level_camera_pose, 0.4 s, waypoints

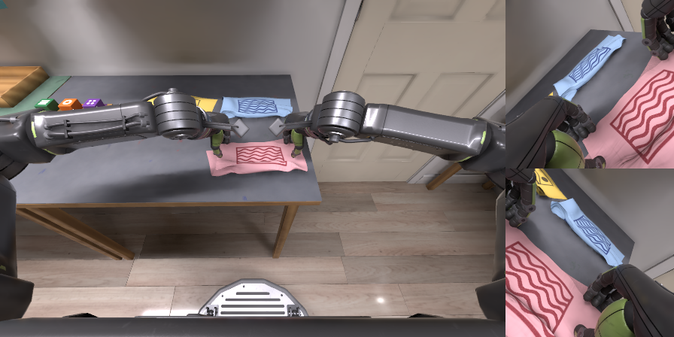R 106 398 386, -2 100 6, -21 -7 98, 34, tips 15 22 124, 21 71 125, 4 71 125, -13 71 122, -28 73 109. L -84 396 384, 2 100 7, -21 7 -97, 33, tips 15 -23 125, 21 -71 125, 4 -71 126, -13 -71 122, -27 -73 109. Base. Head 0 52. Camera 416, 0 79 61, 100 0 0
R527599347498600506479493598034t500500500i500500500m500500500r500500500l500500500 L479599346502600507479507403033t500500500i500500500m500500500r500500500l500500500 B500500500 E500500

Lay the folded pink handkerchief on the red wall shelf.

R526600346t500501500 L479600346502600507479507403034r500501500
